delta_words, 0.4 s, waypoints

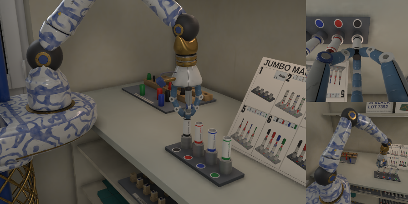R 97 397 1001, 4 100 2, -4 -2 100, 12, tips 0 -14 146, 12 6 146, -13 7 146. Base. Camera 522, 0 34 94, 100 1 0

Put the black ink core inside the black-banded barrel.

R up 14 away 3 open 5t500497500i503502501m498502500 B500500500
